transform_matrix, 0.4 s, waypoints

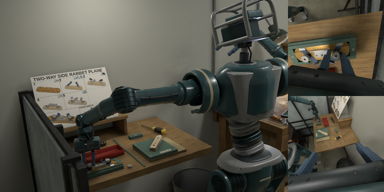R 466 -248 456, 14 81 -58, 99 -7 14, 110. L 294 637 52, -1 0 -100, 30 96 0, 27. Base. Camera -957 913 714, 88 -40 -27, -42 -90 -5
right matrix: -0.078 0.987 0.137 0.466 0.590 -0.065 0.805 -0.248 0.804 0.144 -0.577 0.456; gripper: 0.110
left matrix: -0.955 0.295 -0.005 0.294 0.295 0.955 -0.003 0.637 0.004 -0.004 -1.000 0.052; gripper: 0.027
base: 0.000 0.000 0.000

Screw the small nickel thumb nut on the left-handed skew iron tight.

left matrix: -0.995 0.097 -0.005 0.293 0.097 0.995 -0.004 0.636 0.005 -0.005 -1.000 0.052; gripper: 0.000
